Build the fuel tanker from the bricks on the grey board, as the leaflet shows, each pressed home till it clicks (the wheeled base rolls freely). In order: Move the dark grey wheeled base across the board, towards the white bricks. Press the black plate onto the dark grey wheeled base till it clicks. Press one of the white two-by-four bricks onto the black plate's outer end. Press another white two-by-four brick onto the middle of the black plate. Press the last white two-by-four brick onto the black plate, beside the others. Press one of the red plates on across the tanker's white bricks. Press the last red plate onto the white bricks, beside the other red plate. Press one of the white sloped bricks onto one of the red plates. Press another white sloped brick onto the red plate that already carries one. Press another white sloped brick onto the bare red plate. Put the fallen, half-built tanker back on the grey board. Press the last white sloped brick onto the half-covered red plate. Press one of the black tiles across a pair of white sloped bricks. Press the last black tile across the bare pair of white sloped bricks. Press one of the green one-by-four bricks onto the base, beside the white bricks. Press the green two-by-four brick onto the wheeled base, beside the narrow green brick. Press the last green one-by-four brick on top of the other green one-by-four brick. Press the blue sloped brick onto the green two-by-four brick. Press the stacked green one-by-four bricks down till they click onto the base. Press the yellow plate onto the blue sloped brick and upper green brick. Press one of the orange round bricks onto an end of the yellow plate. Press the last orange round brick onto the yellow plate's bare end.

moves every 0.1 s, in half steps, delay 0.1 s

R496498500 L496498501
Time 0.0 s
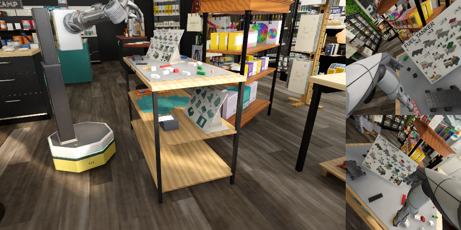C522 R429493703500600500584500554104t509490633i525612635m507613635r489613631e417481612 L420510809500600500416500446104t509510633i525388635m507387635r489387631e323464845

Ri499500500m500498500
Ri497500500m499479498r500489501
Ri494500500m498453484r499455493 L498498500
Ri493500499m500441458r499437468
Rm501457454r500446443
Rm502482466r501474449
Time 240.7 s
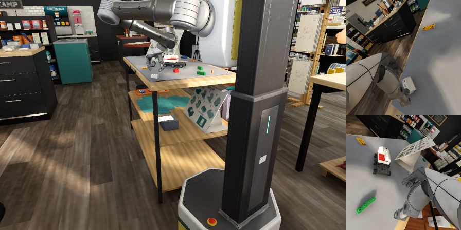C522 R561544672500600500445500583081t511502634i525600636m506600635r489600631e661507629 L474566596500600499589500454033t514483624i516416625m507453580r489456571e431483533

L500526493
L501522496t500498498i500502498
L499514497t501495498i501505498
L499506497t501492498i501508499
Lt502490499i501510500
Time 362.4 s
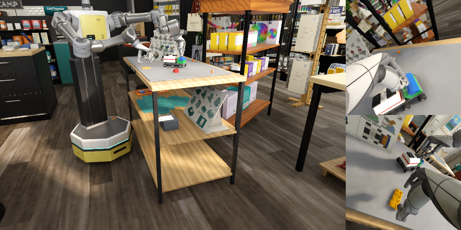C522 R451566673500600500598500519033t514516625i516585626m507547580r489543572e360530611 L519554681500600500459500409000t518456634i518445635m507453576r489456568e473483737

L496524501t504479491i504521490m500499497
L497530500t507469485i507531483m500499497r500499498
L499534499m500500497r500499497
L496538498t504468485i506530483m500500497
Lt503469485m500499497r500499498
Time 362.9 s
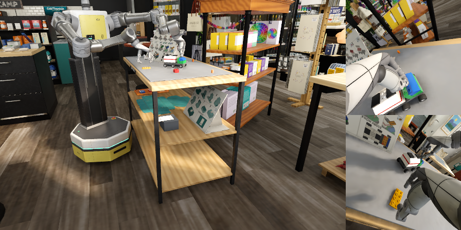C522 R451566673500600500598500519033t514516625i516585626m507547580r489543572e360530611 L519554681502600500460501409000t518456633i518446635m507452571r489455563e473484736

L496538498t503469485r500499498
Lt503469485
Lt503469485
Lt503469485
L496534498t503469485
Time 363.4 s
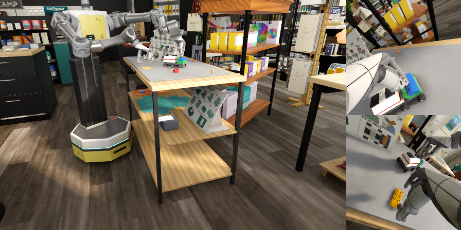C522 R451566673500600500598500519033t514516625i516585626m507547580r489543572e360530611 L519555681502600500460501409000t518455633i518446635m507451568r489454560e473485736

L497526500t503469485
L497514500t503469485
L497504500t503469485
L496496501t503470485
L494492502t503470485
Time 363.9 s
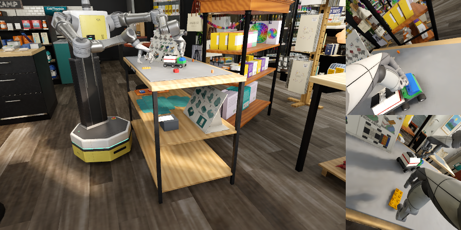C522 R451566673500600500598500519033t514516625i516585626m507547580r489543572e360530611 L520555681500600500459501409000t518455633i518445635m507451568r489454560e473484736

L493490504t503470485
L484490506t503470485e499488501
L477494507t503470485e498484504
L475496508t503470485e499482501
L477498507t503470485e499488501
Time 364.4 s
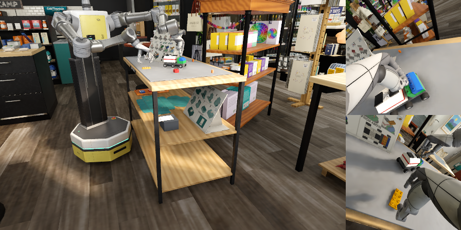C522 R451566673500600500598500519033t514516625i516585626m507547580r489543572e360530611 L516553682500600500459500409000t518455633i518445635m507451568r489454560e473481738

L486502505t503470485e499498496
L494506502t505475488i505526486m500499498r500499498
L497510500t503484493i503518492m500499497
L497514500t502493496i502509496r500499498
L497518500t500501499i500500499r500499499
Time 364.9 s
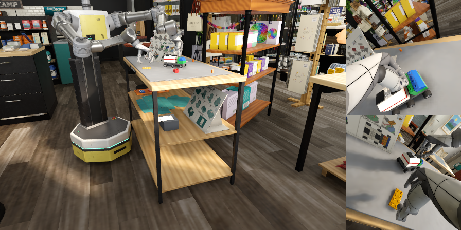C522 R451566673500600500598500519033t514516625i516585626m507547580r489543572e360530611 L515555683501600500459500409000t518456634i519445635m507450566r489453559e473479739

L497522500t502492497i501508497m500501503r500501502
Lt504479491i503520490m500502504r500501504
Lt506469485i505529484r500501503
Lm500500501r500500501
Li506529484m500499499r500500499
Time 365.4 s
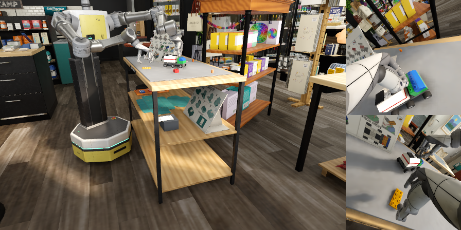C522 R451566673500600500598500519033t514516625i516585626m507547580r489543572e360530611 L515555683501600500460501409000t518456633i519447634m507452569r489454562e473480739

hold
Lt506470486
L496514498t504468485i506529483
L497508500t504468485
L499502501t504469485
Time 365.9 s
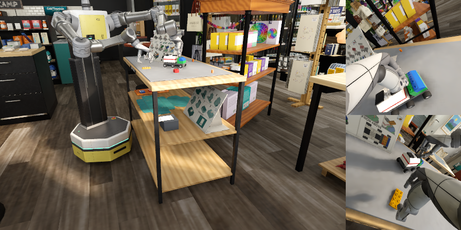C522 R451566673500600500598500519033t514516625i516585626m507547580r489543572e360530611 L515555683501600500460501409000t518456633i518447635m507451568r489454561e473480739

L497496503t504469485
Lt504469485
L496496501t504469485i506530483
Lt504469485
Lt504469485
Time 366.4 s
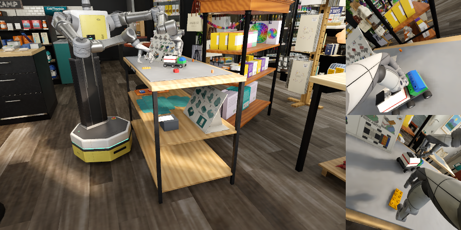C522 R451566673500600500598500519033t514516625i516585626m507547580r489543572e360530611 L515554683500600500459500409000t518455633i518446635m507451568r489454561e474479739

Lt503469485
Lt503469485
Lt503469485
L496498501t505475488i505526486m500499498r500499498
Lt503483493i503518492m500499497
Lt502492496i502509496r500499498
Lt500501499i500501500m500500498r500499498
Li500500499m500501502r500500501
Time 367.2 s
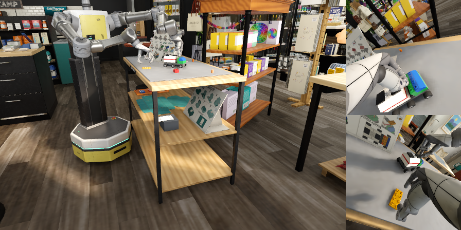C522 R451566673500600500598500519033t514516625i516585626m507547580r489543572e360530611 L515554683500600500459500409000t518456633i519445635m507450565r489453558e474479740

R499504501 Lt500501499i500499500m500501504r500501503
R500514500 Lt500502500i500496501m500502509r500503506
R500524500 L499496501t499504500i499493501m500502510r500502507
R500528500 Lt499504501m500503509r500502509
R499526501 L496494501t500502501m500500506r500502507
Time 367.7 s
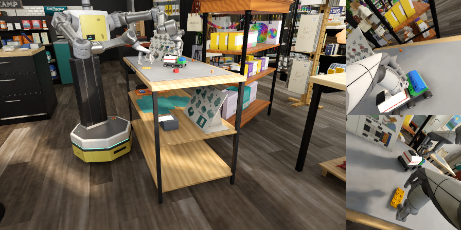C522 R452570673500600500598500519033t514516625i516585626m507547580r489543572e359532612 L515554683500600500459500409000t517460633i518440636m507453575r489455565e474479740

R497522500t500500499i500499499 Li499499500m500499504r500501505
R497514500t501504497i500496498 Lm500499502
Rt501505497i500495498 L497496500t500499500
Rt500500501i500499500 Li500501500
R497500500t500503502i501497500m500500499r500500499
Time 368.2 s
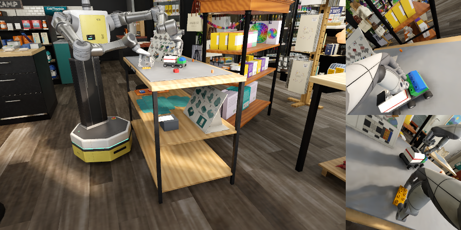C522 R452574673500600500598500519030t514518623i516582624m507547580r489543572e358535613 L515554683500600500459500409000t517461634i517437636m507453580r489457571e474479740

Rt500505501i501495499m500500497r500500497 Lt500499500
Rt500506500i501494499m500500496 Li500501499
Rt500507499i500493498r500500497
R497496500t500507498m500500497r500500497 L496490501500508500500
R497486500t501509497i501492497m500500497r500500497 L493476501500518500500
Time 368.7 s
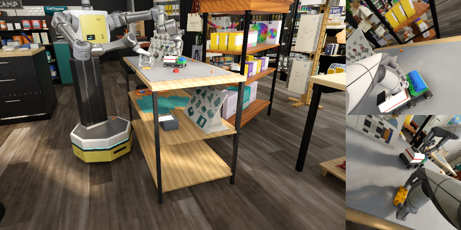C522 R452574673500600500598500519029t514519624i517581624m507547576r489543568e358535613 L515554683500600500459500409000t517460634i517439635m507453580r489457571e474479740

R499472501t500509497m500500497r500500497 L483462505500532500500
R497462503t500509497m500500497r500501497 L471452510500542500500
R496458501t501508498m500500497r500501497 L458442516500546500500
R497456500 L448434520500548500500e499448559
R497460500t501509498m500500497r500501497 L436424522500548500500
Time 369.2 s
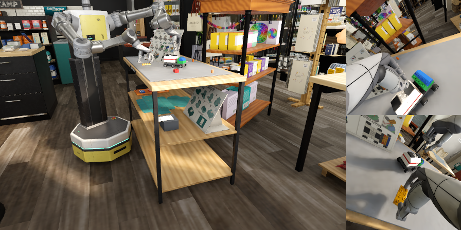C522 R452566673500600500598500519029t514519623i517581624m507547571r489544563e360531612 L508542686500600500430500428000t517460634i517439635m507453580r489457571e475471751

R497470500 L428416524500546500500
R497482500 L425412527501546501500
R497492500t501509498m500501498r500502499 L425410527500546503500
Rt501509498 L429416526500548503500
Rt501509498m500501499 L435424523501548501500e479462561
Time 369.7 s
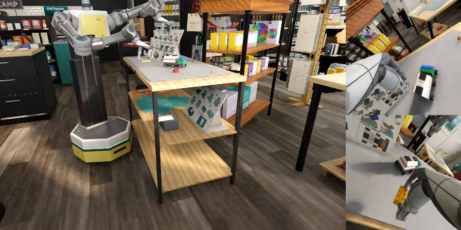C522 R452561674500600500598500519029t514519623i517582624m507547569r489546561e361527611 L492522692501600500408501461000t517460634i517439635m507453580r489457571e472457770

Rt501508499 L445436517501548501500
L454446514501546501500
L465458512501540501500
Rt501509498 L475468508501532501500
L484480503501520501500
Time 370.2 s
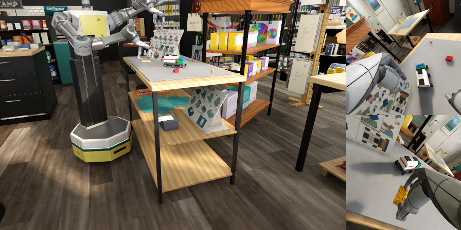C522 R452561674500600500598500519030t514519623i517581623m507548568r489547560e361528611 L478505697501600500400501506000t517460634i517439635m507453580r489457571e467450786

L490492501
hold
hold
R497498500
B500499502
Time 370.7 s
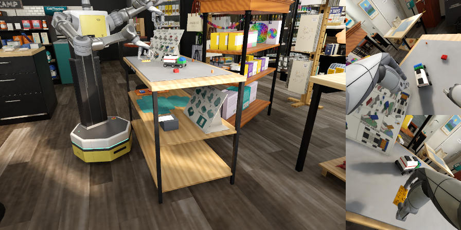C522 R452561673500600500598500519030t514519623i517581623m507548568r489547560e361528611 L476504697500600501401500512000t517460634i517439635m507453580r489457571e466450789

B501497507
B502494514
B503491521
B504488528
B505485535
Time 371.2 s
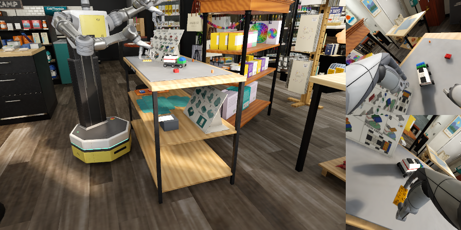C522 R453561676500600500597500523030t514519623i517581623m507548568r489547560e365528610 L477504701500600500400500507000t517460634i517439635m507453580r489457571e463450792

Rt501509499 B506482541
Rt501509499 B506480547
Rt501509499 B507477553
Rt501509498 B508475558
B510473563
